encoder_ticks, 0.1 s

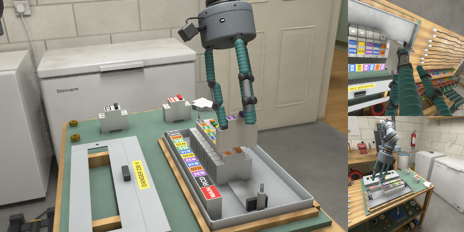R joints 10 6 58 56 -47 72 -84, 687 -290 178, 0 -42 -91, 86 -46 21, 52. Torso joints 873. Base. Camera 436 -802 428, 22 89 -40, 97 -26 -5
2166,2114,2714,2682,1512,2867,1096,52,873,0,0,2048

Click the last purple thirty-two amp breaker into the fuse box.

2161,2113,2709,2690,1507,2866,1105,43,873,0,-16,2048
